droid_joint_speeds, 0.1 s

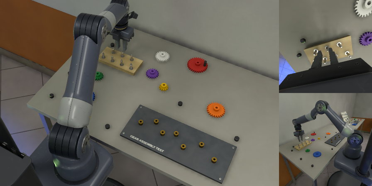R joints -15 57 53 0 70 15, 637 152 74, 1 0 -100, 0 -100 0, 24. Torso joints 457. Base. Camera -330 -480 1177, 54 30 -78, 49 -87 0

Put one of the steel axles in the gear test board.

[0.00, -0.03, 0.06, 0.00, -0.03, -0.01, 0.78, 0.000, 0.000, 0.000, 0.00]
